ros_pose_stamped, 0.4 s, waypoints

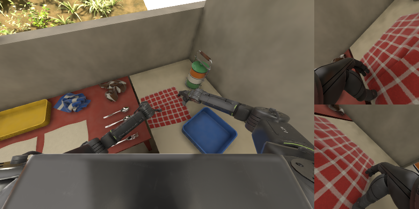R 549 -188 820, 1 0 -100, 93 36 1, 78, tips 12 -6 105, 20 84 106, 6 84 105, -8 33 55, -18 33 50. L 462 72 822, 0 1 -100, -96 -29 -1, 45, tips 13 -11 104, 20 -68 105, 5 -68 105, -8 -34 55, -18 -33 50. Base. Head 0 60. Camera 120 -1 1492, 50 0 -87, 0 -100 0
right_pose: {position: {x: 0.5490, y: -0.1885, z: 0.8198}, orientation: {x: 0.567, y: 0.824, z: 0.004, w: 0.002}}
right_gripper: {position: 0.0777}
right_thumb: {thumb_x: 0.0121, thumb_y: -0.0061, thumb_z: 0.1045}
right_index: {index_x: 0.0204, index_y: 0.0840, index_z: 0.1058}
right_middle: {middle_x: 0.0055, middle_y: 0.0844, middle_z: 0.1052}
right_ring: {ring_x: -0.0080, ring_y: 0.0334, ring_z: 0.0552}
right_little: {little_x: -0.0178, little_y: 0.0326, little_z: 0.0501}
left_pose: {position: {x: 0.4617, y: 0.0724, z: 0.8221}, orientation: {x: -0.803, y: 0.597, z: 0.001, w: 0.004}}
left_gripper: {position: 0.0447}
left_thumb: {thumb_x: 0.0129, thumb_y: -0.0105, thumb_z: 0.1042}
left_index: {index_x: 0.0201, index_y: -0.0677, index_z: 0.1053}
left_middle: {middle_x: 0.0054, middle_y: -0.0679, middle_z: 0.1049}
left_ring: {ring_x: -0.0083, ring_y: -0.0338, ring_z: 0.0552}
left_little: {little_x: -0.0182, little_y: -0.0330, little_z: 0.0502}
base: {forward: 0.0000, left: 0.0000, turn_left: 0.000}
head: {pan: 0.000, tilt: 1.046}

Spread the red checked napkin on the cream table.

right_pose: {position: {x: 0.5489, y: -0.1883, z: 0.8158}, orientation: {x: 0.562, y: 0.827, z: 0.003, w: 0.001}}
right_gripper: {position: 0.0764}
right_thumb: {thumb_x: 0.0122, thumb_y: -0.0063, thumb_z: 0.1048}
right_index: {index_x: 0.0203, index_y: 0.0839, index_z: 0.1059}
right_middle: {middle_x: 0.0055, middle_y: 0.0838, middle_z: 0.1052}
right_ring: {ring_x: -0.0081, ring_y: 0.0335, ring_z: 0.0549}
right_little: {little_x: -0.0174, little_y: 0.0326, little_z: 0.0493}
left_pose: {position: {x: 0.4623, y: 0.0723, z: 0.8135}, orientation: {x: -0.799, y: 0.601, z: 0.001, w: 0.000}}
left_gripper: {position: 0.0446}
left_thumb: {thumb_x: 0.0130, thumb_y: -0.0114, thumb_z: 0.1045}
left_index: {index_x: 0.0208, index_y: -0.0676, index_z: 0.1053}
left_middle: {middle_x: 0.0054, middle_y: -0.0680, middle_z: 0.1049}
left_ring: {ring_x: -0.0084, ring_y: -0.0341, ring_z: 0.0539}
left_little: {little_x: -0.0179, little_y: -0.0330, little_z: 0.0500}
base: {forward: 0.0000, left: 0.0001, turn_left: 0.000}
head: {pan: 0.002, tilt: 1.046}
